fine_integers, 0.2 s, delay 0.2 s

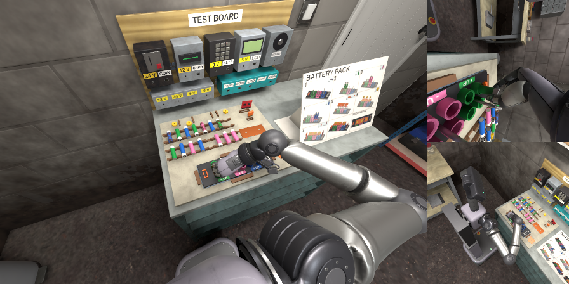R 336 -156 920, 56 14 -82, -25 97 0, 5, tips 13 27 105, 13 53 105, 5 37 57, -8 35 50. Base. Head -25 52. Camera 118 -34 1385, 56 -26 -79, -42 -91 0
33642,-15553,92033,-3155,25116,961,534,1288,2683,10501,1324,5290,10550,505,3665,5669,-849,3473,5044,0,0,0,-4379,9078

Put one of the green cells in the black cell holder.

33587,-15559,92012,-3158,25126,958,434,1294,2680,10501,1319,5294,10551,499,3658,5690,-847,3476,5035,-19,-5,0,-4379,9076
